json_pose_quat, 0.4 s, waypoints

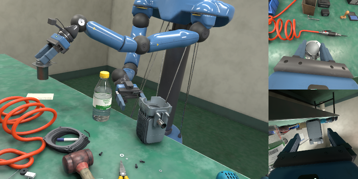R 624 254 56, 42 87 -24, -90 43 0, 94. L 838 -99 184, 74 -10 -67, -13 -99 0, 47. Camera 1227 715 420, -73 -58 -36, -65 75 13
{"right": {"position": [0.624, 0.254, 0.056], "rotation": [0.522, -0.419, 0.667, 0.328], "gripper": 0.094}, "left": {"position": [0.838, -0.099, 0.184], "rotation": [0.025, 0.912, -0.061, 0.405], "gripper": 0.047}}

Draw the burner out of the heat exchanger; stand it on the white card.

{"left": {"position": [0.835, -0.128, 0.111], "rotation": [0.053, 0.906, -0.119, 0.402], "gripper": 0.037}}
